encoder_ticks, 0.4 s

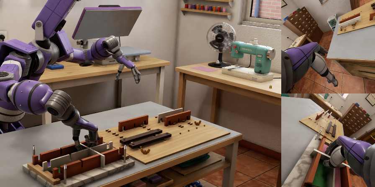R joints 104 78 -72 62 123 -74 -71, 500 -505 58, 3 3 -100, 66 75 4, 24, tips 15 27 125, 24 67 126, 6 66 125, -10 41 64. L joints 58 70 -8 131 63 -89 41, 455 302 121, 0 0 -100, -100 0 0, 96, tips 15 12 123, 21 -106 124, 4 -106 125, -13 -107 122. Torso joints 362. Base. Camera 953 -1802 654, -19 94 -27, 98 21 4
3229,2935,1226,2759,3449,1211,1243,24,15,27,125,24,67,126,6,66,125,-10,41,64,2706,2848,1953,3538,2765,1034,2513,96,15,12,123,21,-106,124,4,-106,125,-13,-107,122,362,0,0,2048

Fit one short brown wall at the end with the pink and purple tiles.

3271,2935,1250,2762,3416,1162,1282,25,15,26,125,24,67,126,6,67,125,-10,40,65,2706,2849,1954,3538,2765,1035,2513,96,15,12,123,21,-106,124,4,-106,125,-13,-107,122,362,0,0,2048
